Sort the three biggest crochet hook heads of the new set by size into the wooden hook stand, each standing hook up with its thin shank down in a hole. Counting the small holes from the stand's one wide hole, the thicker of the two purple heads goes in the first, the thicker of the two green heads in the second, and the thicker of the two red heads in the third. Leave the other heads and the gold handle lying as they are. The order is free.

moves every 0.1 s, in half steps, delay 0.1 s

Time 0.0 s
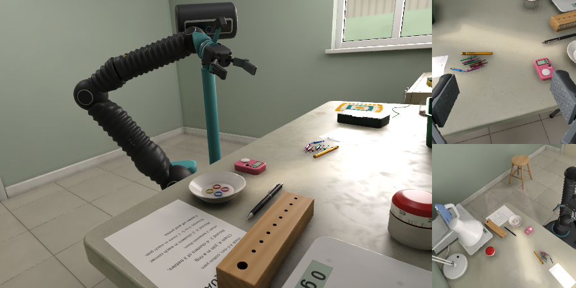C519 R515520438555542428421500439096e393531477

hold
R506506496501500503500
R518514490502498505466
R540528481503494508500
R560542470505490513500
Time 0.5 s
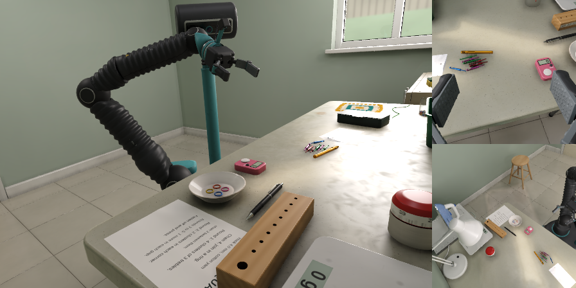C519 R517522436555545429422498438096e394530480

R578558459507488519500
R592570452510484522500
R600578449514482522500
R601578447518482519500
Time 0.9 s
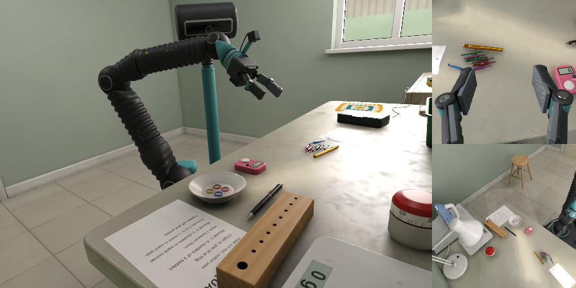C519 R537537426554558439430492429062e415520492

R593574450519484515500
R581572458519484511500
R563564468517488506500
R544552476514492502500
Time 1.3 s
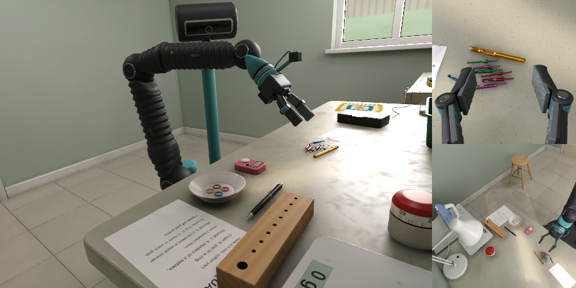C519 R552550418554570453438495422062e433514489

R526538486511496501500
R515526491505498498500
R508514497
hold
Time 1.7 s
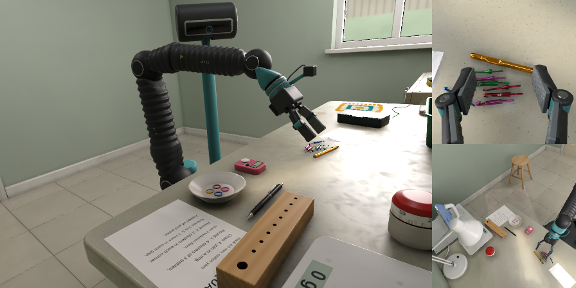C519 R558558415555573458440500420062e441513486

hold
R499502502
R496506505
R492514507
R489522510
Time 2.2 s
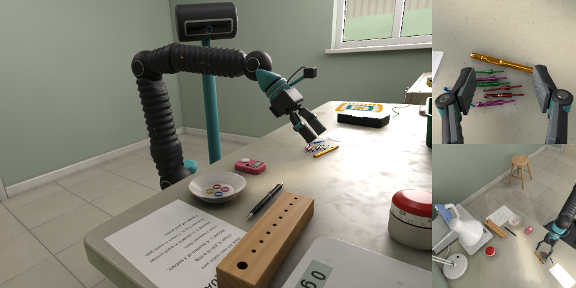C519 R558558415555572458440500420062e441513486

R488528512502500501500
R490526508
R496522505
R499516502
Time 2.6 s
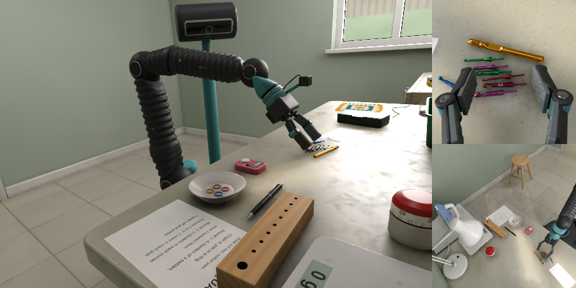C519 R555564417555573459440500420062e439513487

R500510500
R498506499
hold
hold
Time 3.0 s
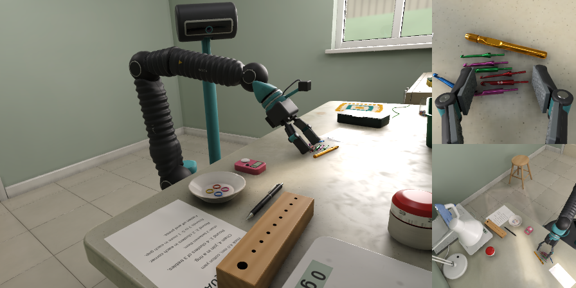C519 R555566417555573459440500420062e439513487

R500500500500500500488
hold
hold
hold
hold
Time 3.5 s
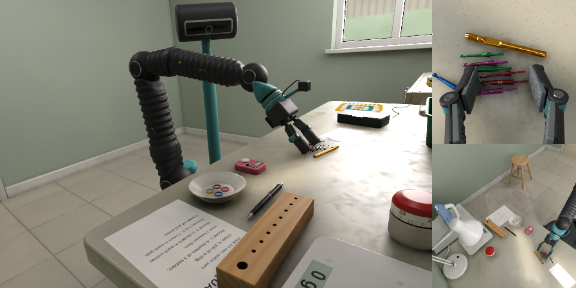C519 R555566417555573459440500420054e439513487

hold
R500500500
R500494500
R500486500
R500480500
R500480500
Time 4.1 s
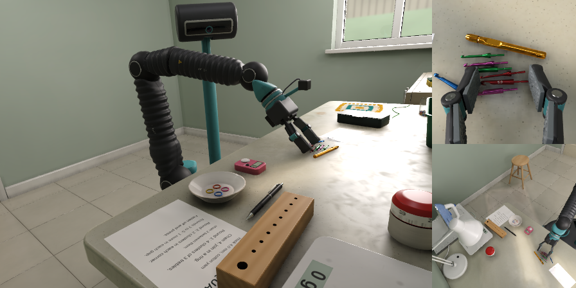C519 R555565417555573459440500420054e439513487

R500488500
R500496500
hold
hold
R493500497500502500500
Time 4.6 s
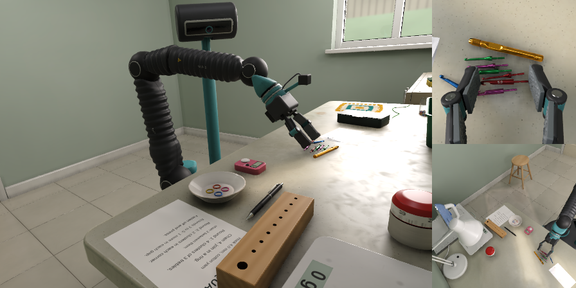C519 R555562417555573459440500420054e439513487

R481502493500506500500
R463502490500510500500
R451504486499514502500
R454506485500514500500
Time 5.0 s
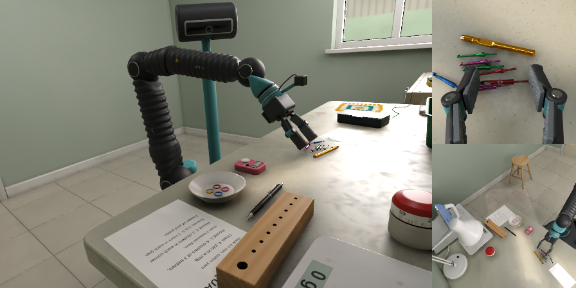C519 R551563416553573457437500423054e436514488

R462510487500512500500
R477512492
R488512497499504502500
R496512498
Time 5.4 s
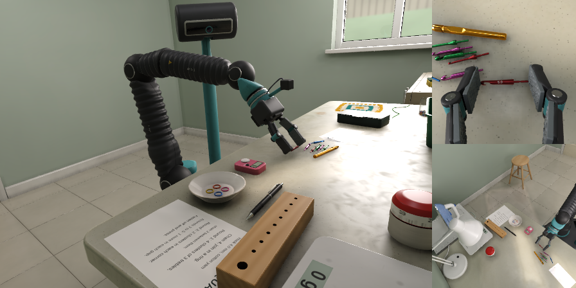C519 R543564414550573453431501428054e433515492

R500508500
hold
hold
hold
R500500500500500500510
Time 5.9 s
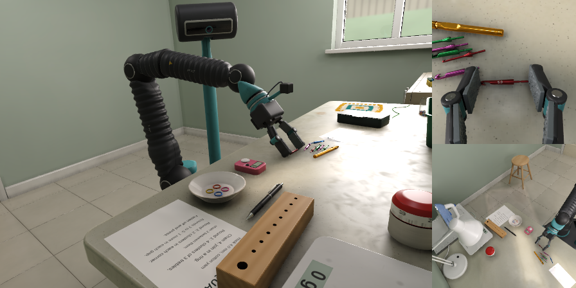C519 R543566414549573452430500428054e433515492

R500500500500500500508
hold
hold
hold
hold
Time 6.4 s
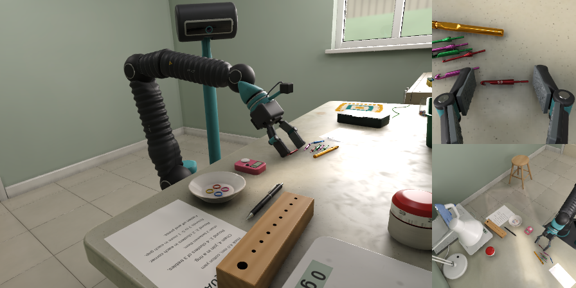C519 R543566414549573452430500428062e433515492

R500496500
R500488500
R499484502500512500460
R499484502502532501500
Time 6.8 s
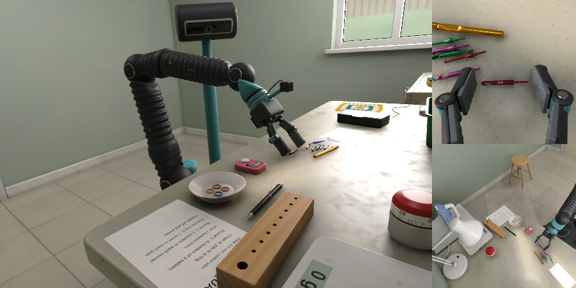C519 R543565414548573452430500429060e433515492

R502488501502550501500
R504492502500560500500
R504494502498568499500
R504496502500576500500
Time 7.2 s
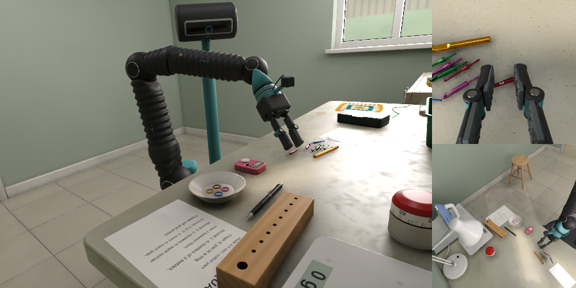C519 R543562414528573438409500459022e436514486

R504498502500582500500
R504498502500584500500
R502498501502584501500
R502500501502586501500
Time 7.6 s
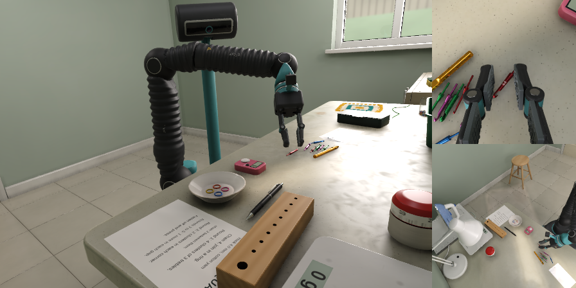C519 R544561415490573433401501515022e454512479

R503500503502584501500
R503500503501570503500
R500500500501550503500
R500500500502528501500
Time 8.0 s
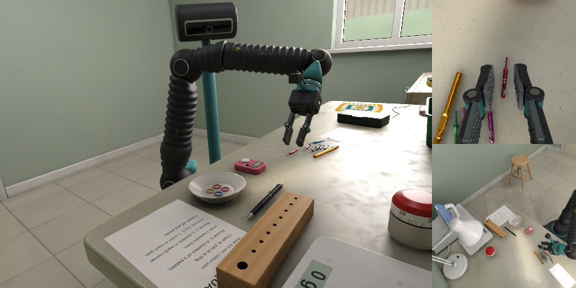C519 R545561415457574448423500564022e475514473

hold
hold
R498502499
hold
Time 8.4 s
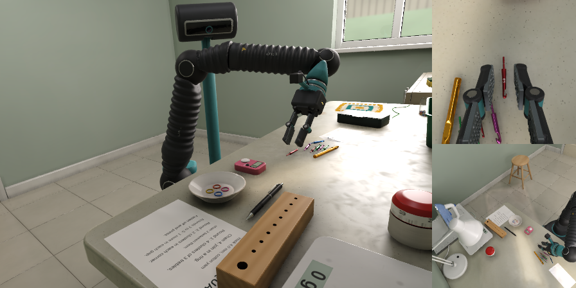C519 R545561415453574452428500570022e479515471

hold
R500504500
R500510500
R500514500500502500500
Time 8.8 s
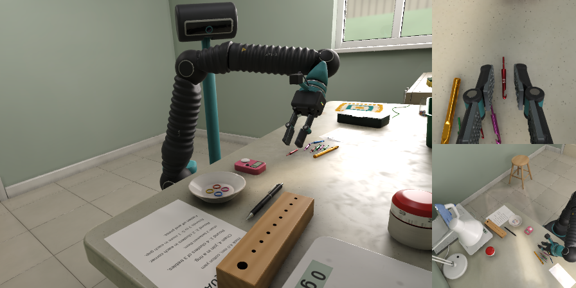C519 R545562415453574452428500570022e479515471

R500514500
R500514500
R498512499
R498510499
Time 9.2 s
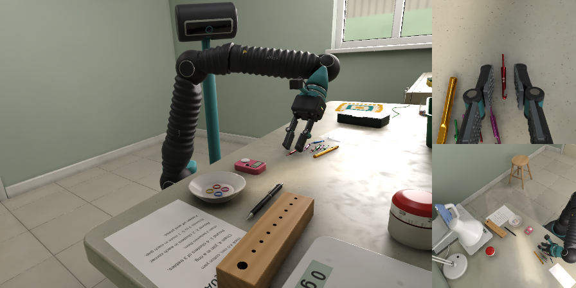C519 R545565415453574452429500570022e480515471

R500506500
hold
R500502500500500500490
R500502500500500500490
R500502500500500500490
hold
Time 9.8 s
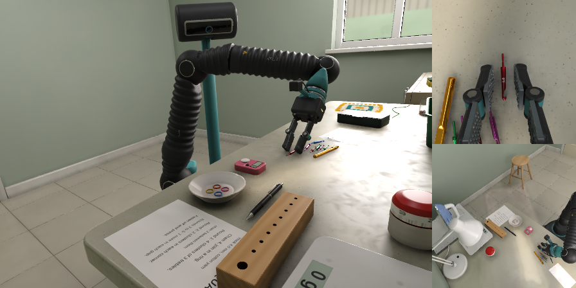C519 R544566415453574452429500570022e480515471

R500502500500500500483
hold
hold
hold
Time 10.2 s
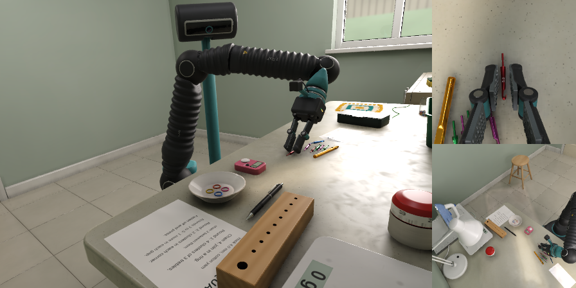C519 R544566415453574452429500570012e480515471

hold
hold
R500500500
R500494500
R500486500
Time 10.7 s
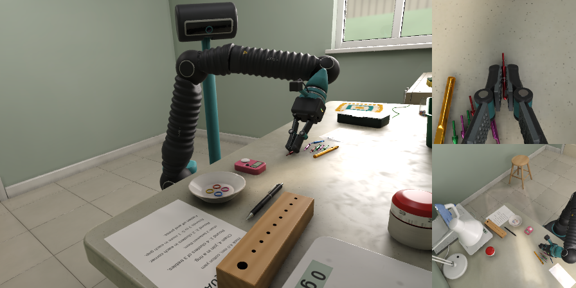C519 R544566415453574452429500570004e480515471

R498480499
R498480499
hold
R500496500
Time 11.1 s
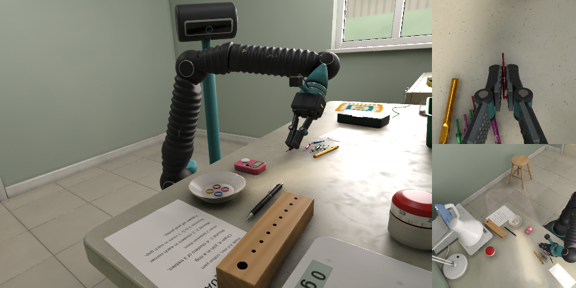C519 R544562415453574452429500570005e480515471

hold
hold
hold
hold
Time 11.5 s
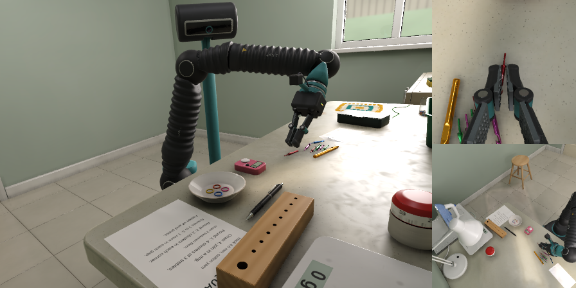C519 R544562415453574452429500570005e480515471

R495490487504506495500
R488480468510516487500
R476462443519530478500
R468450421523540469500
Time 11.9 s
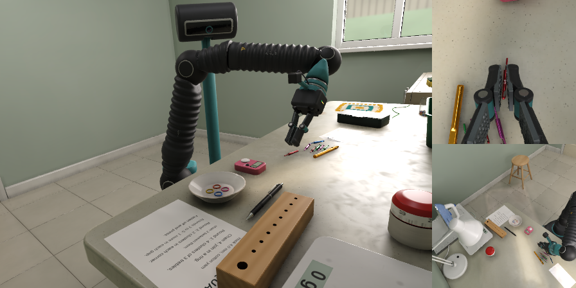C519 R543560412453577457433500574004e480515469

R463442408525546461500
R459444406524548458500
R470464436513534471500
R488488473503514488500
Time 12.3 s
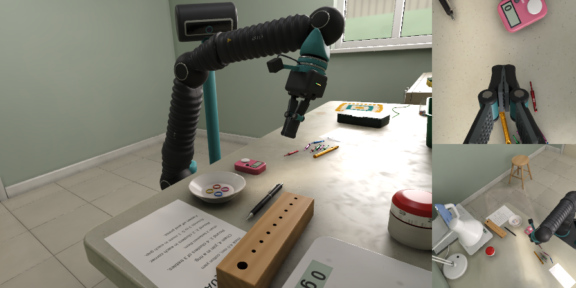C519 R536549394467593485459500591000e480517459

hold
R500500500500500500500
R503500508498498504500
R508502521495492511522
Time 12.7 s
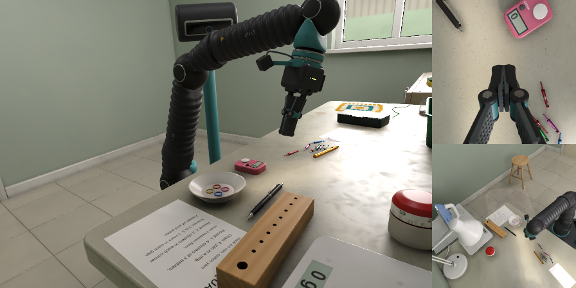C519 R534547391472595489465500594000e480517457

R518512541488484525500
R527522561482478540500
R532534570480476544500
R529542566480476539500
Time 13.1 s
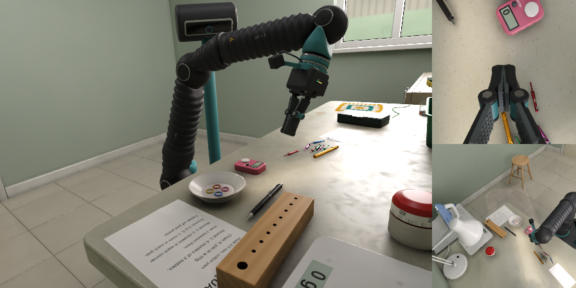C519 R538550399458588479456501590000e482517461

R521544554486480526500
R518540543491486514500
R511532529497492505500
R509522519499496502500
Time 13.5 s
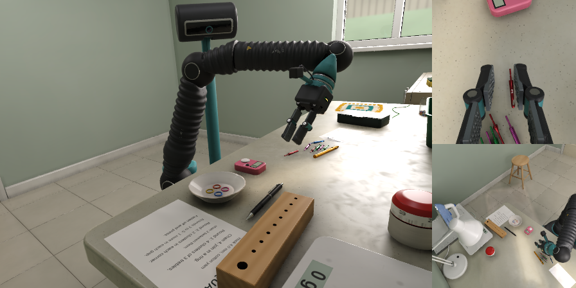C519 R543558411445574462443500582022e485517467

R504512511500498500500
hold
hold
hold
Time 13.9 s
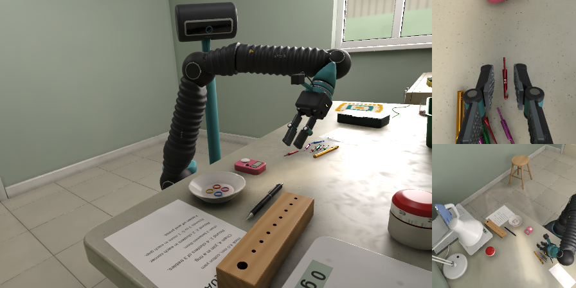C519 R544561413445574460442500581022e485517468

R499502502
R499506502500498500500
R499510502
R500512500
R500514500
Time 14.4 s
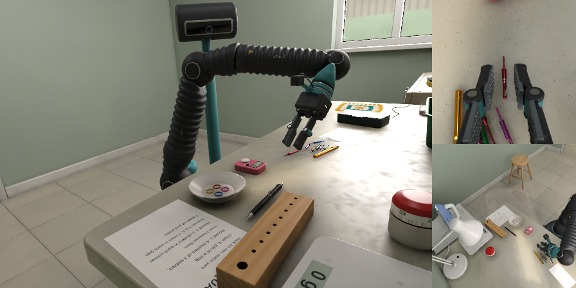C519 R544563414445574460441500581022e485517468

R500514500
R498510499
R500506500
hold
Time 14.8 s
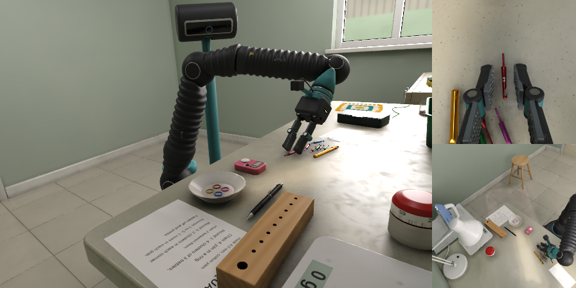C519 R544565414445574460441500581022e485517468

R500502500
R498500499501498498478
hold
R500500500500500500500
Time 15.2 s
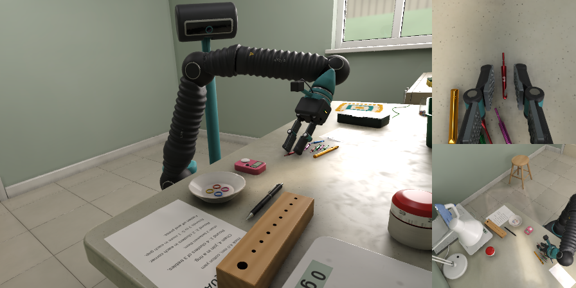C519 R544566414446574460441500580022e484517468

R500500500
hold
hold
hold
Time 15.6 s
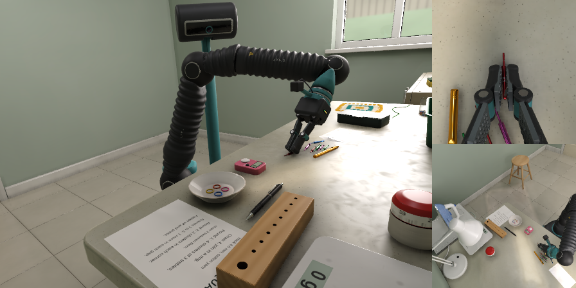C519 R544566414446574460441500580004e484517468

R500492500
R500484500
R499480502
R500482500
R500488500
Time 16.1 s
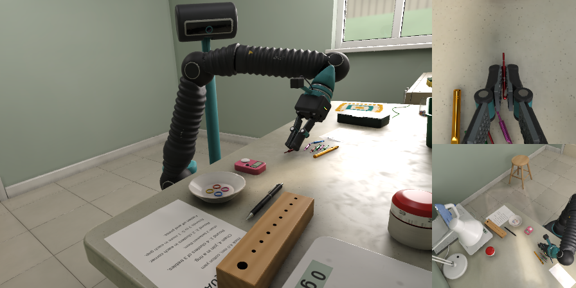C519 R544563414446574460440500580004e484517468

hold
hold
hold
R493492486504506495500
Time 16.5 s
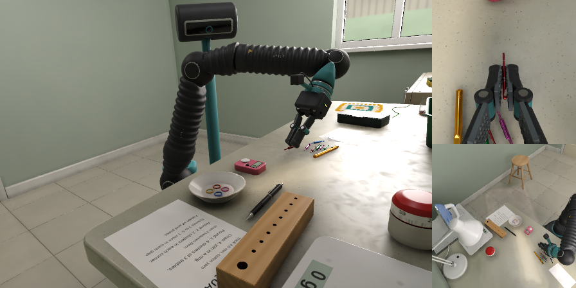C519 R544562414446574460441500580004e484517468

R486480469509514486500
R477462445516526474500
R469448424519536464500
R462442410519542458500
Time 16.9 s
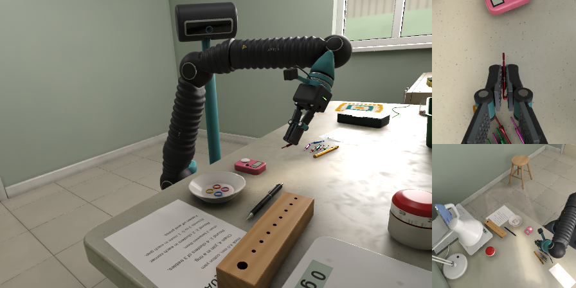C519 R540555403454586477455500590004e483517463

R459444406516544455500
R458454404514546451500
R456466400511548448500
R455480398505548445500
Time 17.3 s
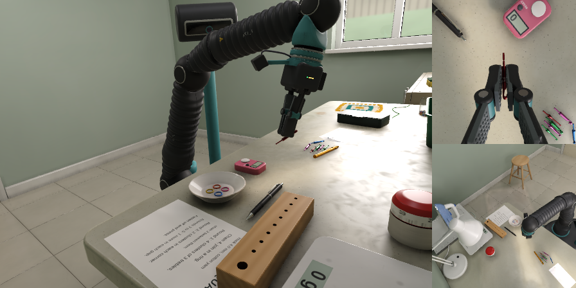C519 R532545386478598496483500599004e481518454

R454492395500546443500
R455496396494546442500
R455496396490548440500
R459500398485548442500
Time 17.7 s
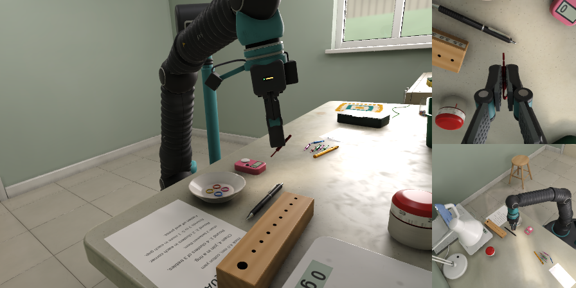C519 R523543364519598497517500598004e472518447

R461504398479548444500
R464510397474546446500
R465518400471544449500
R469524415473536459500
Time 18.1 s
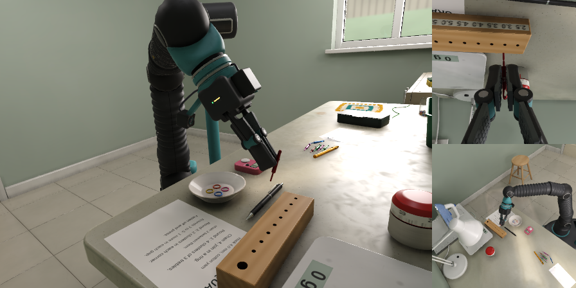C519 R514544342551582472549499587004e462516449

R475526434478528470500
R483528455485516484500
R493526472494508495500
R498520486498502499500
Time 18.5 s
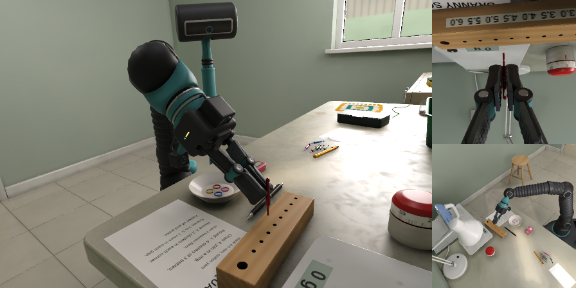C519 R509549329558566453563500578004e459515452

R499516493
hold
hold
hold
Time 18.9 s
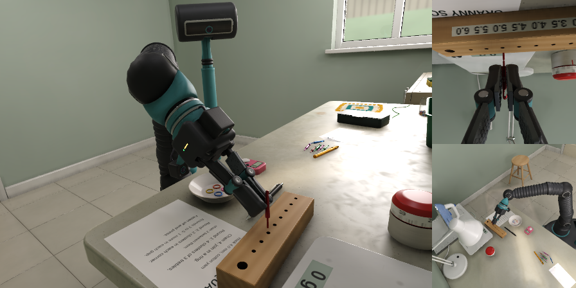C519 R509552328558566453563500578004e459516450

R500502500
R501504498
R501508498
R501510498499500502500
R500510500
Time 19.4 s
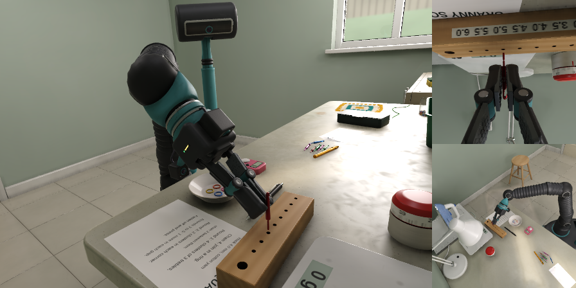C519 R509553327558566453563500578004e459516450

R500512500
R500514500
R500516500
R500512500
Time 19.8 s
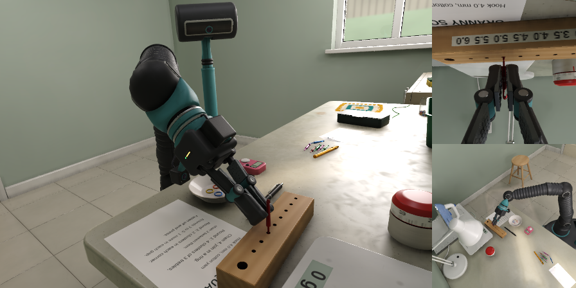C519 R509555327558567453563501578004e459516450

R500508500
hold
hold
hold
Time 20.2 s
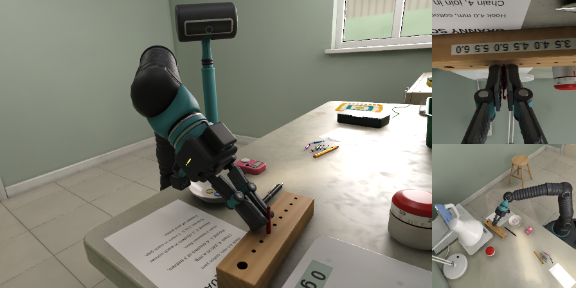C519 R509557327558567453563501578004e459516450

R499500502500500500510
hold
R500500500
hold
hold
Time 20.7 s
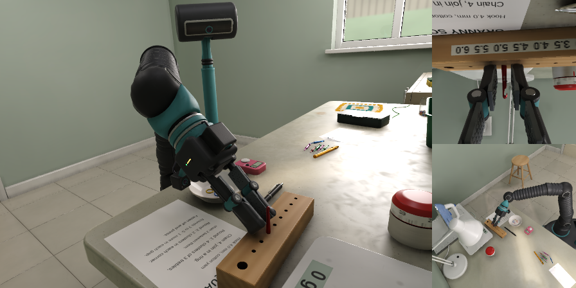C519 R509557327558567453563501578016e459516450

hold
hold
hold
hold
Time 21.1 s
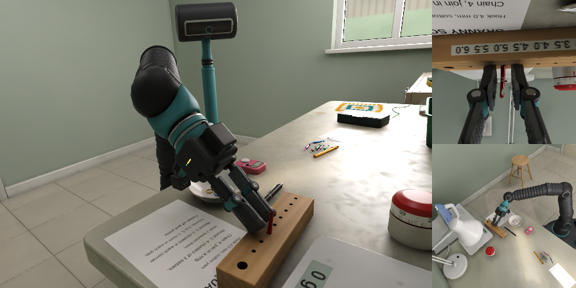C519 R509557327558567453563501578016e459516450

hold
R496494505
R491490509
R489482519501492503500
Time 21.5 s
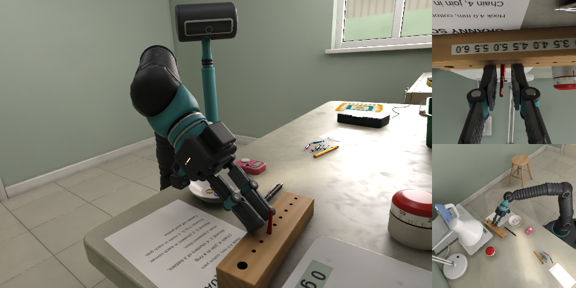C519 R509557328558567453563501578016e459516450

R495478531506480507500
R509478548510460516500
R525482560514444526500
R539486569515430535500
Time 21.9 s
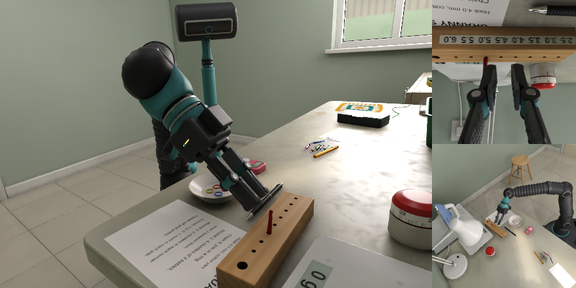C519 R509552336560573468547501589016e458516451

R546486572511424538540
R547492570506420540540
R546496567501420540540
R547502566495420540540
